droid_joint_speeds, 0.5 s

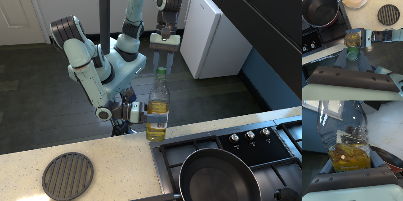R joints 45 12 9 130 105 70 -12, 416 -270 1053, 87 50 1, 44 -77 47, 81. L joints -77 38 -46 63 19 70 138, 357 -208 1204, 24 -41 -88, -95 -27 -14, 35. Torso joints 327. Camera 583 -732 1702, -28 58 -76, 85 52 8

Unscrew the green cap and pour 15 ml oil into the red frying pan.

[-0.01, 0.00, 0.01, -0.01, 0.00, -0.02, 0.06, 0.17, 0.02, -0.05, -0.01, -0.11, -0.01, 0.16, 0.03, 0.69, 0.000]
